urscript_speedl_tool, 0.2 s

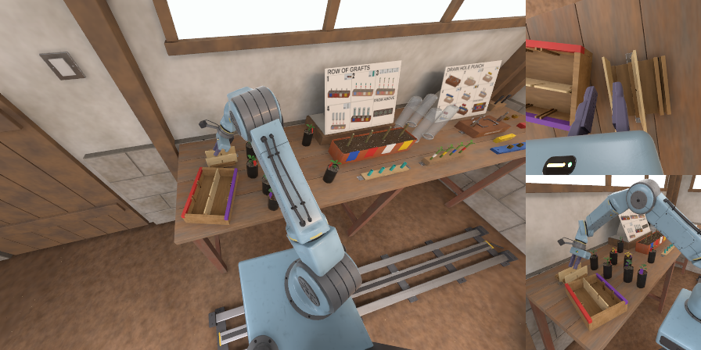R -212 533 594, -55 82 -16, -27 1 96, 24. Camera 633, 0 77 64, 100 0 0

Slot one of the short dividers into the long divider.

speedl(in_tool([-0.040, -0.008, 0.095, -0.10, 0.02, -0.01]), a=5)
rq_move(170)
